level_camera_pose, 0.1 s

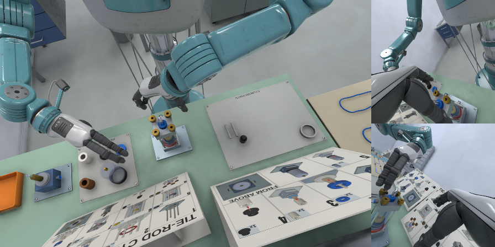R -236 465 169, 46 88 -11, 71 -44 -55, 96, tips 15 -12 123, 21 106 124, 4 106 125. L -106 454 277, 0 100 0, 97 0 -23, 96, tips 15 11 124, 20 -102 125, 3 -100 126. Base. Camera 669, -9 90 43, 99 10 0
R441616292546588489571456445096t500500500i500500500m500500500 L473614319500600500597500477096t500500500i500500500m500500500 B500500500

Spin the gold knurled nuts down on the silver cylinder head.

Lt500501500i501496499m501495499
